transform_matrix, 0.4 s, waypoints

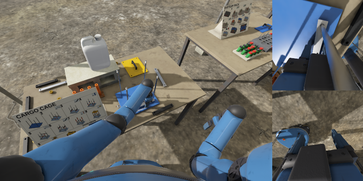R 371 -495 50, 0 0 -100, 0 -100 0, 94. L 563 -67 25, 0 0 -100, -90 -43 0, 40. Base. Head 0 54. Camera 103 0 830, 58 0 -81, 0 -100 0
right matrix: 1.000 0.000 -0.001 0.371 0.000 -1.000 0.000 -0.495 -0.001 0.000 -1.000 0.050; gripper: 0.094
left matrix: 0.430 -0.903 -0.002 0.563 -0.903 -0.430 0.000 -0.067 -0.001 0.002 -1.000 0.025; gripper: 0.040
base: 0.000 0.000 0.000
head: 0.001 0.948

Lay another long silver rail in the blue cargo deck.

right matrix: 1.000 0.000 0.000 0.371 0.000 -1.000 0.000 -0.495 0.000 0.000 -1.000 0.050
left matrix: 0.449 -0.893 0.012 0.572 -0.893 -0.449 -0.002 -0.060 0.007 -0.009 -1.000 0.182
